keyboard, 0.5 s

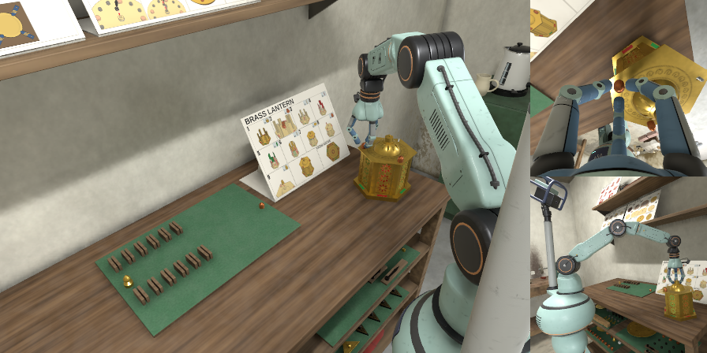R 299 612 1061, 0 100 0, 94 0 -33, 24, tips 0 -20 146, 18 10 147, -17 10 146. Base. Camera 1587, -3 57 82, 100 5 0

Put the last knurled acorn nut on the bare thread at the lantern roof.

> a22 r30 s8 q12 z3 thumb 0 -3 0 index 1 1 0 middle -1 0 0
